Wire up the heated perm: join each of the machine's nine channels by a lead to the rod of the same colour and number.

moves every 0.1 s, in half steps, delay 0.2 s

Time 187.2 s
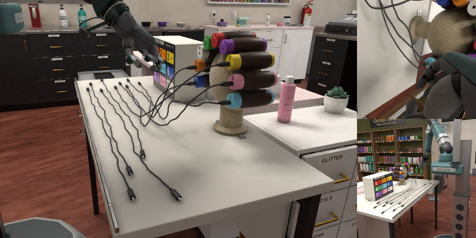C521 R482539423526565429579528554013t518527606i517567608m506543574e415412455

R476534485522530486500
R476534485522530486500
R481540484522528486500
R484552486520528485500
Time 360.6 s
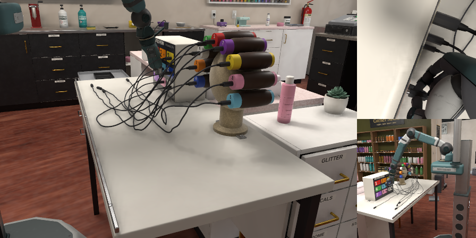C521 R483567562516568572516570430000t514536605i519556608m506545563e426439517

R504494506
hold
R507496508
R511496510
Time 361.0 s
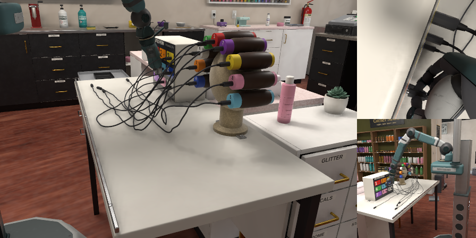C521 R482567562516568572516570431000t515536605i519556608m506545563e425439517

R516496512
R521496512
R525496514
hold
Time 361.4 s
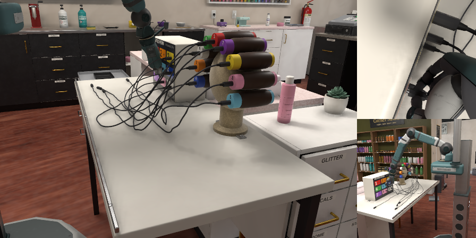C521 R483567563516568572516570430000t514537605i519556608m506545563e426440517

hold
hold
R509496509
R499496506t506517491i504481488
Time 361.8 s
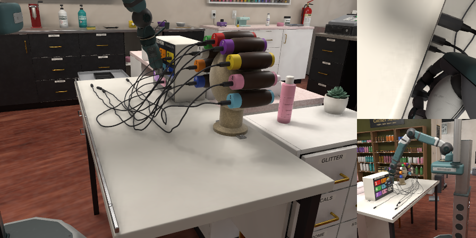C521 R483567563516568572516570430000t512537604i519556608m506545563e426440517

R497496505t502506497i501493496
Rt499499500i500501500
Rt499496501i500502499
Rt499494501i500503499
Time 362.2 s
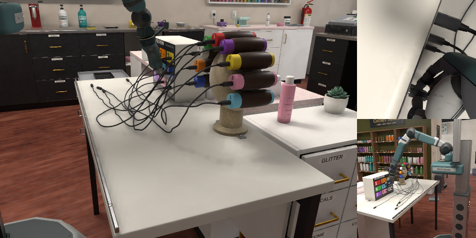C521 R483567563516567572517570431000t513536605i518558609m506545563e425439517

Rt502491502i499507499m500499505
Rt504495501i499507499m500498507
Rt504499500m500498507
Rt503501500i500501500m500500506
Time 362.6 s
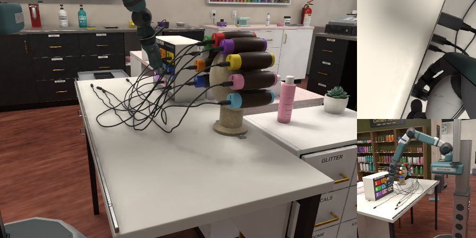C521 R483567564516567572517570431012t514528606i518565608m506544567e425439517

R493500497i500499500m500500505
R489500495500498500500m500500503
R487500494t501500500m500500503
R489498495
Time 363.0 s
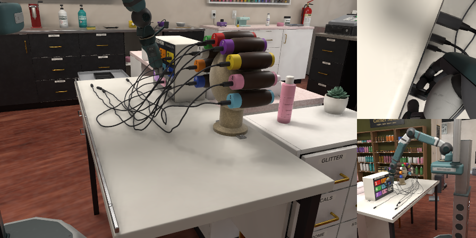C521 R482567563516567572517570431011t517529606i517566607m506543573e425438517

R493500497m500500501
hold
hold
hold
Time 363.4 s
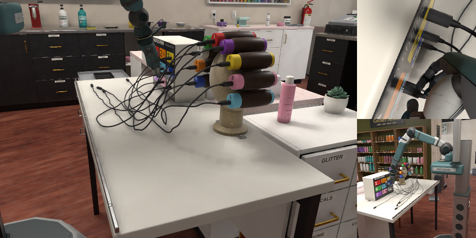C521 R480567562516567572518570431011t517529606i517566607m506543575e425438517

R493500497
R487502494
R487502494
R489504495
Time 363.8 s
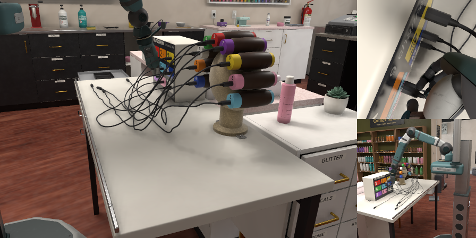C521 R479567562516567572518570431010t517529606i517566607m506543574e424437517

R493502497
hold
hold
Rt500505500i500495500
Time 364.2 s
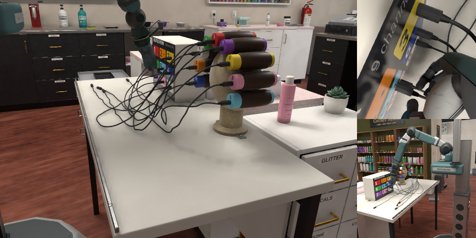C521 R478567561516567572518570431010t517529606i517566607m506543574e424437517

hold
hold
Ri500495500
Ri501495500
Rt500501500i501495500
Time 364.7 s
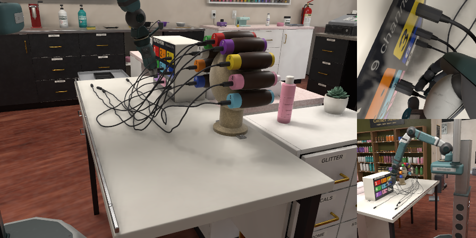C521 R478567561516567572518570431004t518533606i518561608m506543574e424437517

Rt500502500i501495500
Rt500503500i500495500
Rt500503500i499500500
Rt500499500i500499500
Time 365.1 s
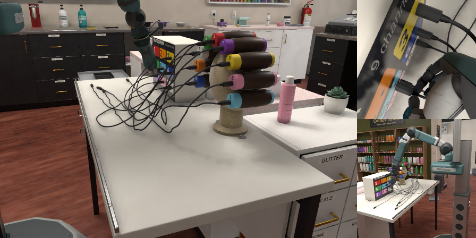C521 R478567561516567572518570431000t517535606i519555608m506543574e424437517

Rt501509495i502491494m500500498
Rt502518489i504482488m500500497
Rt504524483i506478482m500500497
Ri505479483m500500497
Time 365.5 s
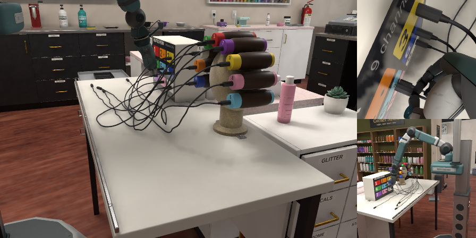C521 R478567561516567572518570431000t518537606i519553607m507543573e424437517

Rm500500497
Ri505479484m500500497
Rt503521486m500500497
Rt503520487i505480485m500500497
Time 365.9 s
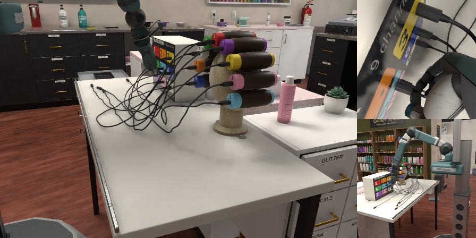C521 R478567561515567572518570431000t518539604i519552607m507543569e424437517

R502498501t502516490i504482488m500500497
R505498503t502513493i503485491m500500497
R506496505t501510496i502488494m500500497
R508496506t502512494i503486491m500500497
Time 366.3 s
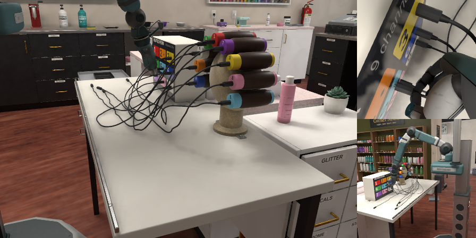C521 R478567561515567572518570431000t517539604i519553608m507543565e424437517

R512496508t503515491i504483488m500501498
R514498507t503518489i504481486
R516498508t504520488i505479484m500502500
R516498508t505521487i506478482
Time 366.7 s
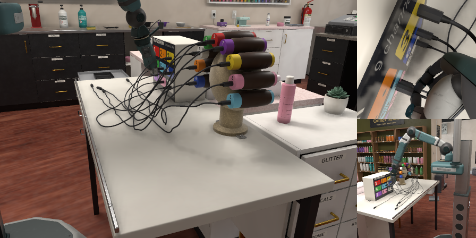C521 R478567561515568572517570431000t516539604i519553608m507544562e424437517

R516496508t505519488i506478481
R519492507t505520486i505479483
hold
Ri505479482
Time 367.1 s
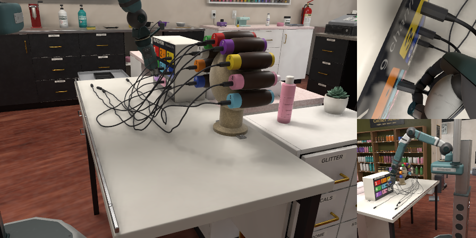C521 R479568562515568572517570430000t516543604i520550607m507545562e424438518

R519490507t506521485
R519490507
R516490508i505478482
R510492502501498498500
R504494500i505479482
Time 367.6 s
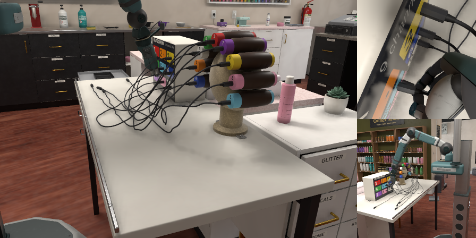C521 R479568562515568572517570430000t514543604i519550607m507545562e425438518

R503494499t506513491i503486488m500500502
Rt504498498i500503497m500498507
Rt504487501i498515500m500497508
Rt504485502i498515500m499499509
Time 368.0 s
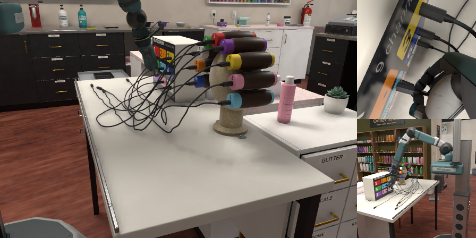C521 R479568561515568572518570431000t515541604i519551607m507544566e424438517

Rt503486503i498513501m499500507
Rt501493502i499505501m499501504
Rt500499500
Rt499502499
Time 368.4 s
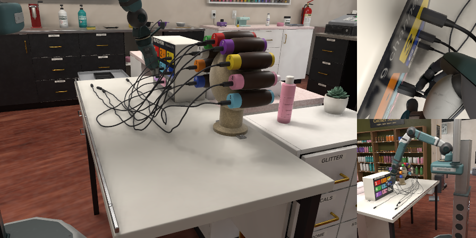C521 R479567561515567572518570431013t518527607i517566607m506543574e424437517

R500494496i500499500
R499488488500502500500m501500500
R496480480
R490472475500504500500
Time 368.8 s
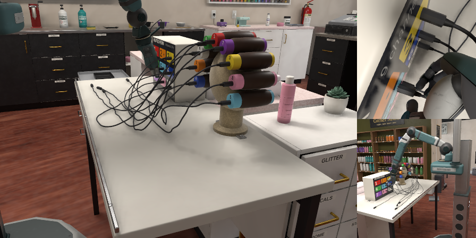C521 R479566560516567572517570431011t517528606i517565608m506543574e424436516

R474458470
R456446466500500500500
R441434466500492496500
R436430468499484493500t500498500i500502500
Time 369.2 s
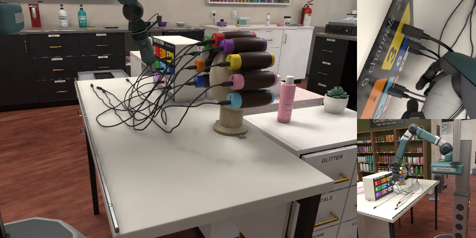C521 R472556554517567572517570431011t517529606i517565608m507543574e420427512

R442434477499476488500
R455446492501470485500
R466468511500468482500
R471490524500466482500
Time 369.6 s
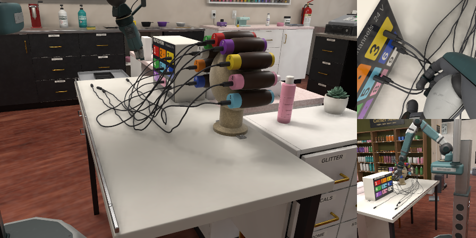C521 R461544550510566574536567435013t517527606i517567608m507543574e410413507

R475506535499466484500
R476516542499466484500
R478524547499466484500
R478530552500466482500
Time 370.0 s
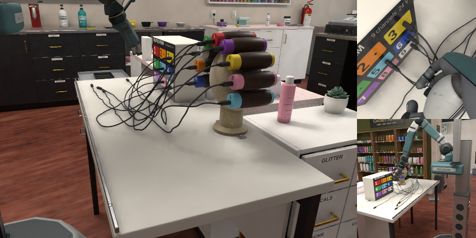C521 R456545557500566575558561446013t517527606i517567608m507543574e408413509

R478532552500466482500
R478532552500466482500
R478530552500466482500
R478530552500468482500
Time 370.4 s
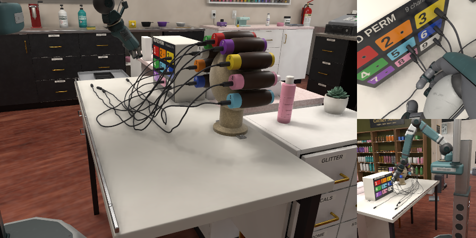C521 R452551566491568573575553460013t517527606i517567608m507543574e410420517

R478530552500468480500
R478532552499468479500
R477532553499468479500
R477532553499468479500
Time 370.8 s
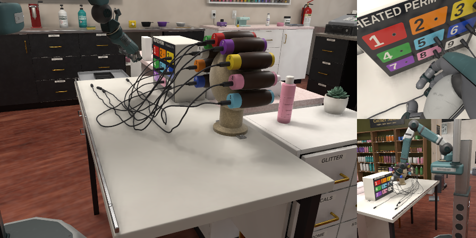C521 R447559578483571569590540481013t517527606i517567608m507543574e410427524

R477532553499468478500
R477532553499468478500
R477532553499470478500
R477532553499470478500
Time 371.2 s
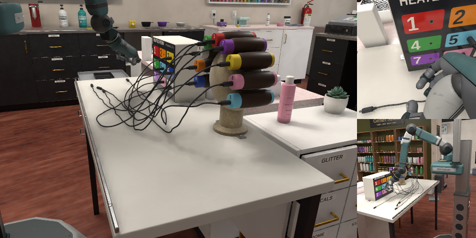C521 R443565587480574564596527499013t517527606i517567608m507543574e410436532

R477532553499470478500
R477534553500472476500
R477538553500472476500
R479542550499474478500
